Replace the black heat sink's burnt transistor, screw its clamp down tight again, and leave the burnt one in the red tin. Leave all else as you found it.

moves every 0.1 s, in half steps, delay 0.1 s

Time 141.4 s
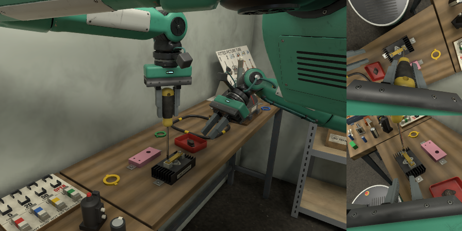C520 R524580420435564460448500585024e647575426 L498558404500600500406500467031e427490345

L504498499501390502500
L503498500503388500500e502512499
L501498502503388500500
L503498500501388502500
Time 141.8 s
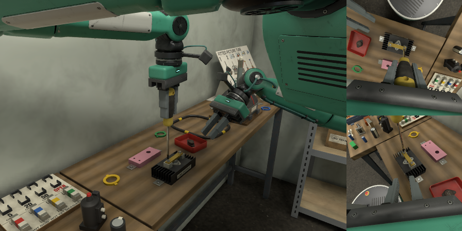C520 R524580420435564460448500585024e647575426 L498557404500600500460500408031e428493344

L503500500500388500500e501510502
L501498502503388500500
L500498500503388500500
L502498499501388502500
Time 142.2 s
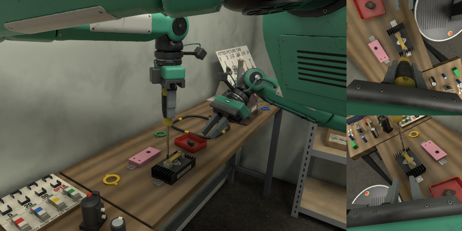C520 R524580420435564460448500585024e647575426 L498557404500600500540500409031e428496344

L502498499500388500500
L503498500502388499500e503514498
L500498500503388500500
L502500499501388502500
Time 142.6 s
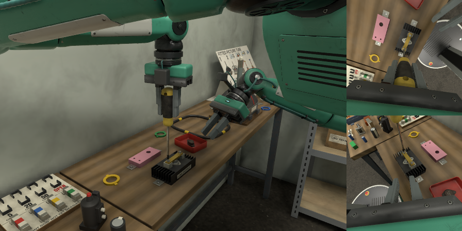C520 R524580420435564460448500585024e647575426 L498557404500600500595500469031e428500343

L502500499501388502500e502514499
L502498499501388502500
L500496497503388500500
L500498497503388500500e502516493
